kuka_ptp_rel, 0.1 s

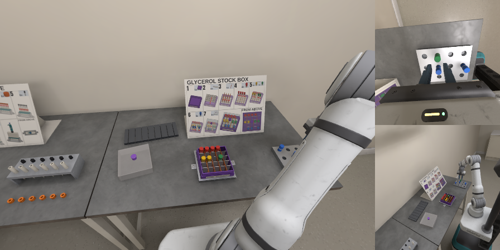R joints 53 28 99 0 54 37, 385 -431 891, 0 1 -100, -100 1 0, 29. Torso joints 402. Base. Camera 6 139 1439, 73 -9 -68, -12 -99 0

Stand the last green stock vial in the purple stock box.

PTP_REL {A1 0.15, A2 0.32, A3 -0.35, A4 -0.02, A5 0.04, A6 -0.14}
